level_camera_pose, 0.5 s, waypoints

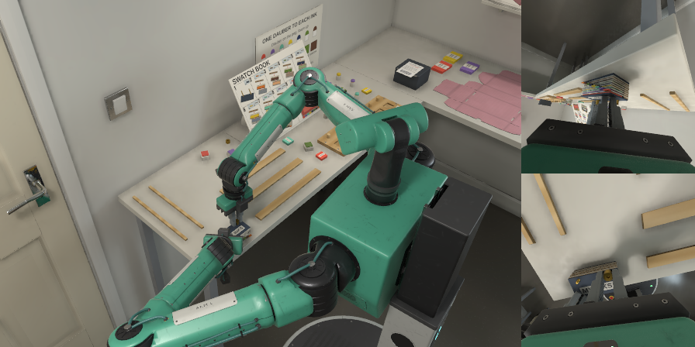R -81 1202 1082, 0 100 -1, 74 0 67, 16. L -104 1202 1011, 7 61 79, -100 1 9, 4. Base. Camera 2055, 0 68 74, 100 0 0
R480800521500600499574500567016 L474800503507561579400501509004 B500500500

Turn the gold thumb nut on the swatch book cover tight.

R480801521500600499594500466010 L474801503507562578400501509007
